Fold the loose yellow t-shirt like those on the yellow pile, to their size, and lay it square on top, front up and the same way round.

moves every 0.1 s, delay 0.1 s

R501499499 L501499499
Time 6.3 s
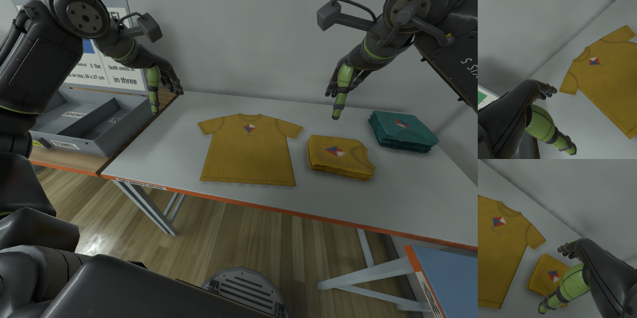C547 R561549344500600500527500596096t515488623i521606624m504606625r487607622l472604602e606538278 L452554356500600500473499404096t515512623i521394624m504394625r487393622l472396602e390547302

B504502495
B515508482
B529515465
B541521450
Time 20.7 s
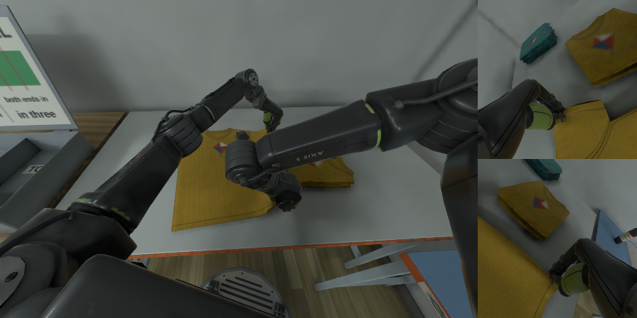C547 R528602307500600500598500520000t515536623i521547625m506546625r488547622l473549610e569524292 L534603386500600500401500487000t516461626i522448626m506451626r488453622l473451610e464562327

R498492498 L490481496500498500500e483494502
R498490498500499499500 L488477496500498499500e481491503
R499487498e497490496 L486473496500497499500
R499486499500499499500e495485494 L485472496500497499500
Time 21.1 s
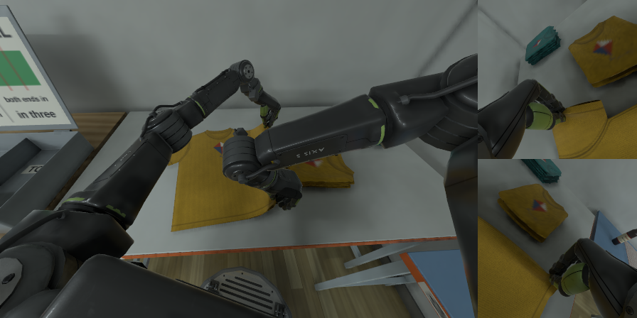C547 R527599307501600500598499521000t515536623i521547625m506546625r488547622l473549610e569523292 L529595385501600500401501484000t516461626i522448626m506451626r488453622l473451610e458560328

R499485499500499498500e493481492 L486471496500497498500
R500485499500499498500e494484493 L487470497500497498500
R500483499501499498500 L488470496500497498500
R500482499501499498500 L489470496501497498500
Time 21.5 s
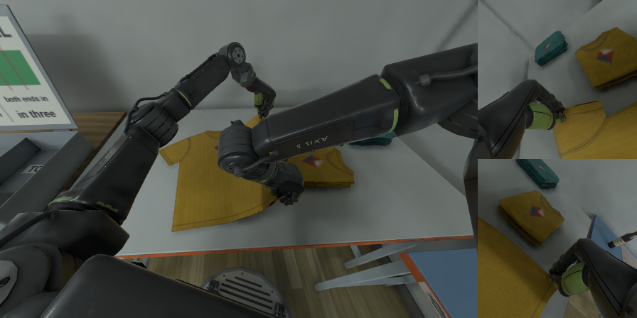C547 R527592307504600500597496522000t515536623i521547625m506546625r488547622l473549610e567516289 L523583384504600500402504479000t516461626i522448626m506451626r488453622l473451610e450556329

R501482499501498498500 L489470497501496498500
R501481499501498497500e497485491 L490470497501496498500
R502479500501498497500e496482489 L490469497501497497500
R503478501501497496500e496481487 L490469497501497496500
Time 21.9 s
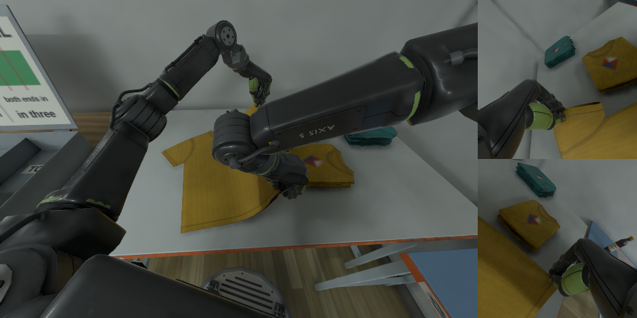C547 R527584307507600502597492525000t515536623i521547625m506546625r488547622l473549610e566510286 L519570383507600502404507474000t516461626i522448626m506451626r488453622l473451610e444552328

R505477501501496496500e498481487 L491468497501496496500
R506476501501496496500e497480484 L491469497501495496500
R507474502502495495500e495477481 L491468498501495495500
R507474502502495495500e494477478 L492469497502496495500
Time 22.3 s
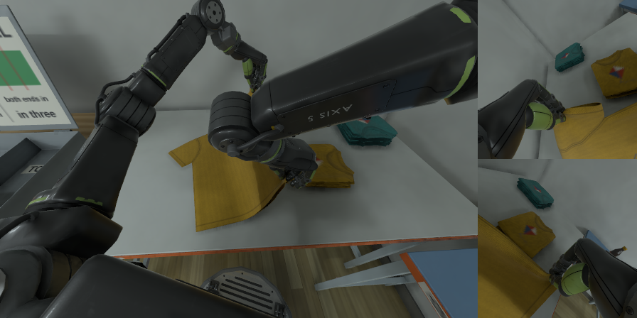C547 R529574308513599504594486530000t515536623i521547625m506546625r488547622l473549610e565501279 L515557383513599504406514468000t515461626i522448626m506451626r488453622l473451610e439547328

R507473503502495495500e495478478 L492468497502496495500
R508473503502495495500e499483482 L493468497502495495500
R508473503502495495500e503488486 L494469498502495495500
R509473504502495495500e504490487 L495470498502495495500
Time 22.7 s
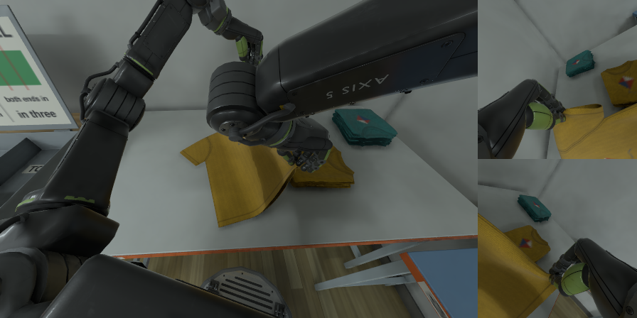C547 R533563310520598508590478537000t515536623i521547625m506546625r488547622l473549610e563492271 L512543383521597508410522462000t515461626i522448626m506451626r488453622l473451610e436543327

R509473504502495495500e501488483 L495470498502496496500
R508473504503495495500e499485479 L495469497503496496500
R508474504503495496500e501488481 L496471497503495496500
R509473504502495496500 L496471498502495496500
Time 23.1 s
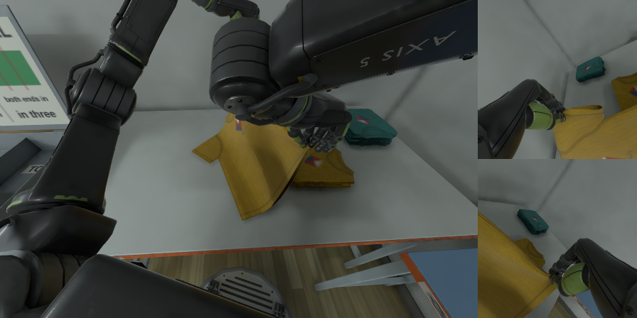C547 R536552313527595514585470543000t515536623i521547625m506546625r488547622l473549610e564487263 L509531383526596513415530457000t515461626i522448626m506451626r488453622l473451610e434538326

R510474506502495496500 L497471499502495496500
R510473507503495496500 L497471499502495496500
R510473507503495496500 L497471499503495496500
R511473507503495496500 L496472498503495496500
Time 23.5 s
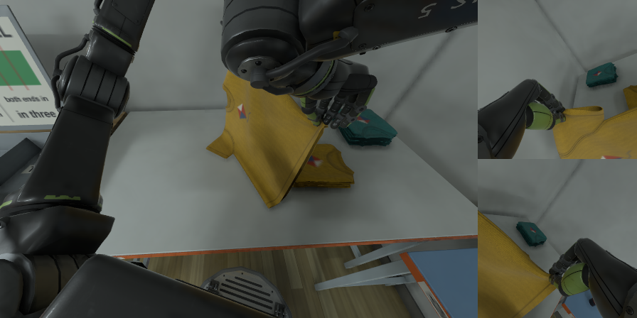C547 R540540316531593519580464548000t515536623i521547625m506546625r488547622l473549610e567484257 L507518383531593518420536452000t515461626i522448626m506451627r488453622l473451610e434533325

R511473507503495496500 L497472498503494496500
R512472508503495496500 L497472500503494496500
R513472509503495496500 L498472500503495496500
R513473509503495496500 L498473500503495496500
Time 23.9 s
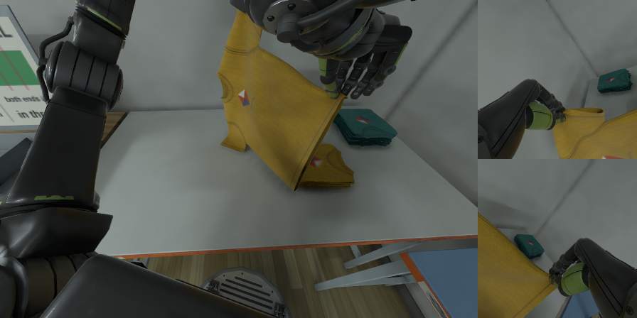C547 R545528321535590525573457553000t515536623i521547625m506546625r488547622l473549610e572483253 L506506384535590525427543447000t515461626i522448626m506451627r488453622l473451610e434528323

R513472510503494496500 L499473499503494496500
R514472510503494496500 L499473499503494496500
R514473509503495497500 L499475499503495497500
R513475509503495497500 L500477500503495497500e503486494
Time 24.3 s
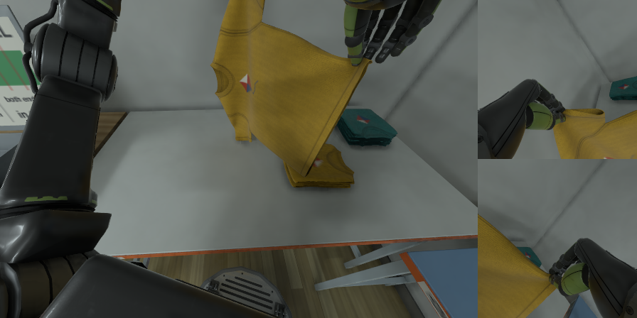C547 R551517326538587531566451557000t515536623i521547625m506546625r488547622l473549610e576482250 L505495385538587532434549443000t515461626i522448626m506451627r488453622l473451610e436522322

R510480507503496498500 L500481500503496498500
R507485505502497498500 L500486499502497498500
R504492502 L500492499
hold
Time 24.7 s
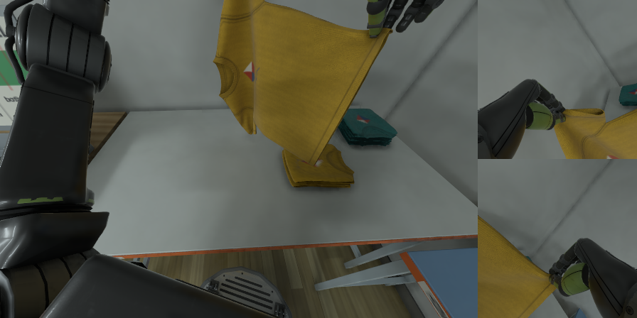C547 R555509329539585536561447559000t515536623i521547625m506546625r488547622l473549610e579482248 L505488385539585536439553442000t515461626i522448626m506451627r488453622l473451610e437517320

R500499499501500500500
hold
hold
hold
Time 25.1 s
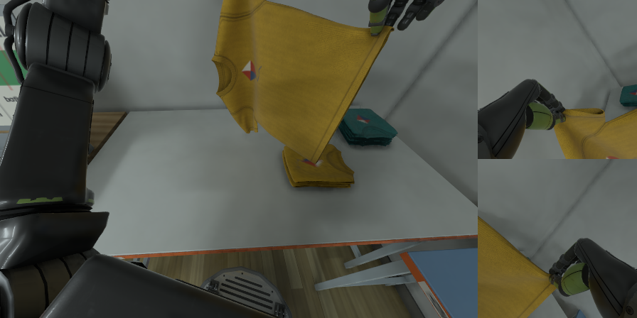C547 R555509329539585537561447558000t515536623i521547625m506546625r488547622l473549610e579483247 L505488385539585536439553442000t515461626i522448626m506451627r488453622l473451610e437517319

hold
hold
hold
hold
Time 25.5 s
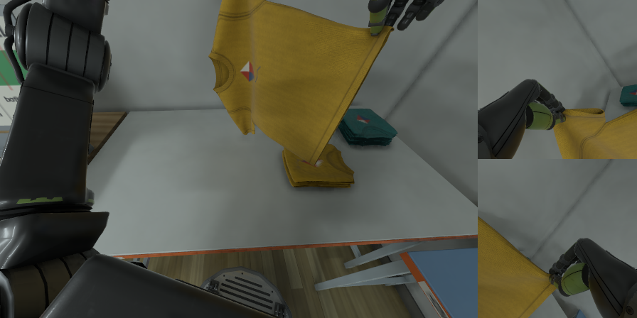C547 R555509329539585537561447558000t515536623i521547625m506546625r488547622l473549610e579482247 L505488385539585536439553442000t515461626i522448626m506451627r488453622l473451610e437517319

hold
hold
hold
hold
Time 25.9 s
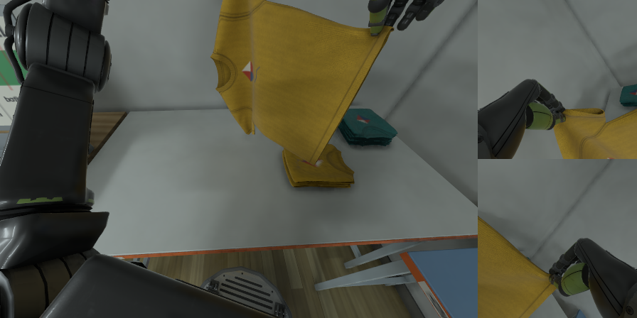C547 R555509329539585537561447558000t515536623i521547625m506546625r488547622l473549610e579482247 L505488385539585536439553442000t515461626i522448626m506451627r488453622l473451610e437517319

hold
hold
hold
hold
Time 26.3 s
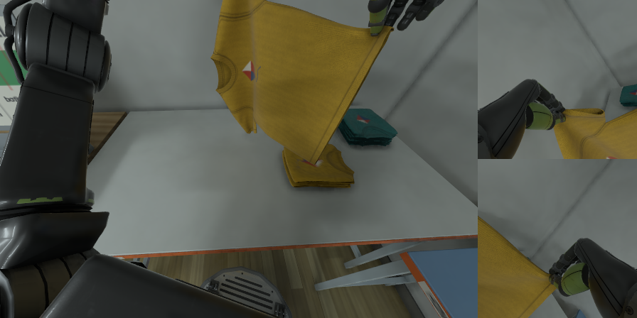C547 R555509329539585537561447558000t515536623i521547625m506546625r488547622l473549610e579482247 L505488385539585536439553442000t515461626i522448626m506451627r488453622l473451610e437517319

hold
hold
hold
hold
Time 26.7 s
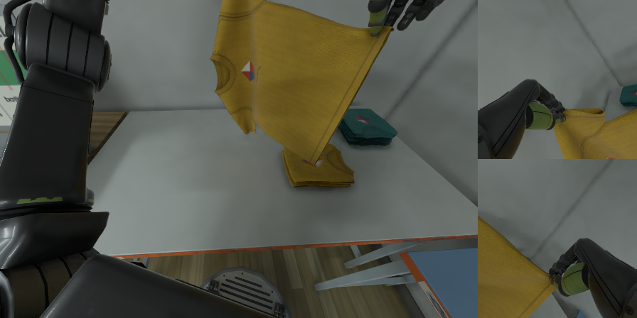C547 R555509329539585537561447558000t515536623i521547625m506546625r488547622l473549610e579482247 L505488385539585536439553442000t515461626i522448626m506451627r488453622l473451610e437517319

hold
hold
hold
hold
hold
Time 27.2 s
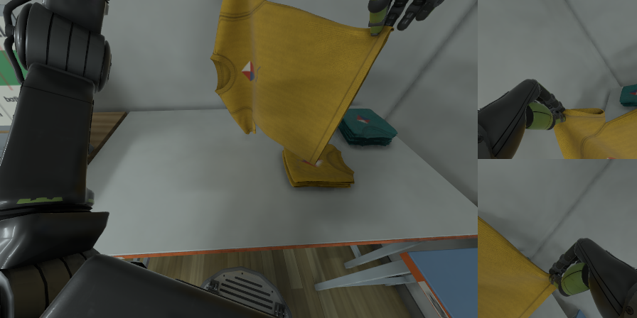C547 R555509329539585537561447558000t515536623i521547625m506546625r488547622l473549610e579482247 L505488385539585536439553442000t515461626i522448626m506451627r488453622l473451610e437517319

hold
hold
hold
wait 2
B500505508
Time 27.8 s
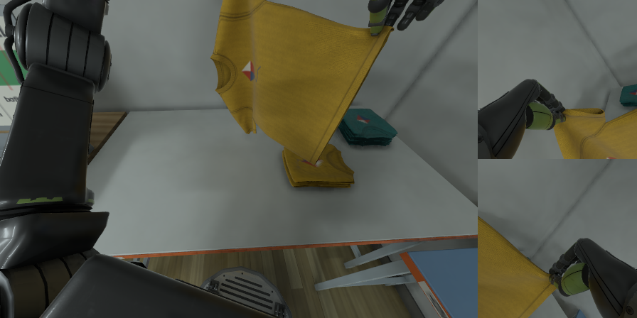C547 R555509329539585537561447558000t515536623i521547625m506546625r488547622l473549610e579482247 L505488385539585536439553442000t515461626i522448626m506451627r488453622l473451610e437517319

B498514523
B496524541
B494532554
B494536561
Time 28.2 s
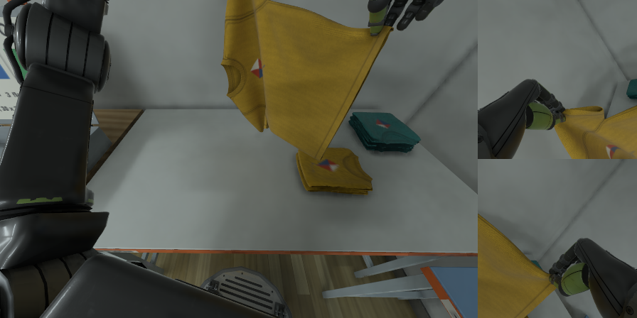C547 R554509329538585537562447558000t516537623i521547625m506547625r488547622l473549610e580482245 L504488385538585537438553442000t515461626i522448626m506451627r488453622l473451610e439517321

B494536561
B495532554
B496524540
B498513523
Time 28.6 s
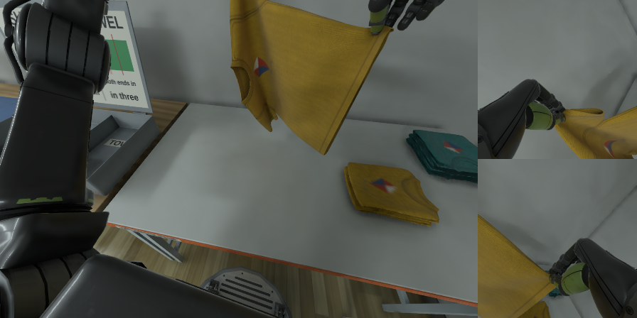C547 R555508329539584537561446558000t516538623i521547625m506547625r488547622l473549610e582482245 L505488385539585536439553442000t515461626i522448626m506451627r488453622l473451610e441517320

hold
hold
hold
hold
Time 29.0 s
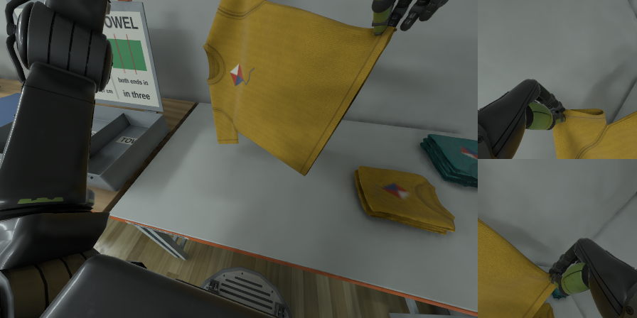C547 R556509329538585537562447558000t516538623i521547625m506547625r488547622l473549610e580483247 L506488385538585537438553442000t515461626i522448626m506451627r488453622l473451610e437517320

hold
hold
hold
hold
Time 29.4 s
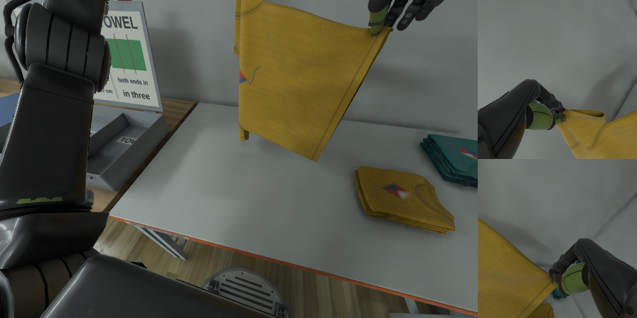C547 R555509329539585537561447558000t516538623i521547625m506547625r488547622l473549610e580482247 L505488385539585536439553442000t515461626i522448626m506451627r488453622l473451610e438517319

hold
hold
hold
hold
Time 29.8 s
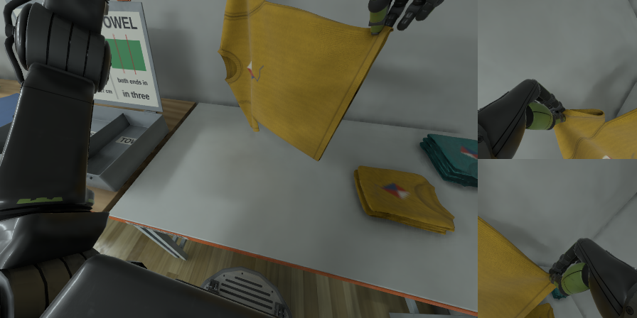C547 R555509329539585537561447558000t516538623i521547625m506547625r488547622l473549610e579482247 L505488385539585536439553442000t515461626i522448626m506451627r488453622l473451610e437517319

hold
hold
hold
hold
